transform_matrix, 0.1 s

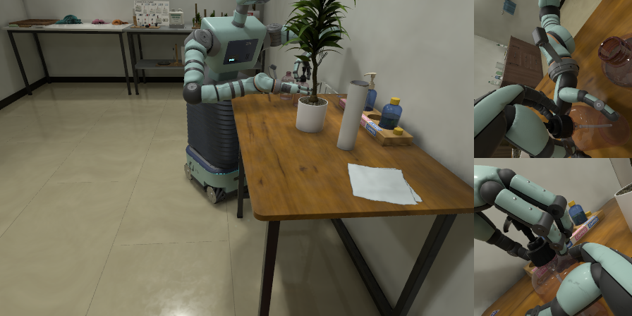R 586 48 804, 2 98 -21, 100 -2 0, 65, tips 13 1 104, 18 78 105, 4 80 105. L 589 27 855, 35 -3 -94, 10 100 0, 42, tips 13 -12 105, 20 -67 106, 6 -67 106. Base. Camera 1457 -945 1180, -70 51 -49, 58 82 2
right matrix: 0.000 1.000 0.018 0.586 0.208 -0.017 0.978 0.048 0.978 0.004 -0.208 0.804; gripper: 0.065; thumb: 0.013 0.001 0.104; index: 0.018 0.078 0.105; middle: 0.004 0.080 0.105
left matrix: -0.933 0.096 0.346 0.589 0.090 0.995 -0.034 0.027 -0.348 0.000 -0.937 0.855; gripper: 0.042; thumb: 0.013 -0.012 0.105; index: 0.020 -0.067 0.106; middle: 0.006 -0.067 0.106
base: 0.000 0.000 0.000

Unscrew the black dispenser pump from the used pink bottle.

right matrix: 0.000 1.000 0.018 0.586 0.207 -0.018 0.978 0.048 0.978 0.003 -0.207 0.804; gripper: 0.055; thumb: 0.013 0.007 0.104; index: 0.018 0.073 0.105; middle: 0.004 0.075 0.105
left matrix: -0.933 0.096 0.346 0.589 0.090 0.995 -0.034 0.027 -0.348 0.000 -0.938 0.855; middle: 0.006 -0.067 0.105
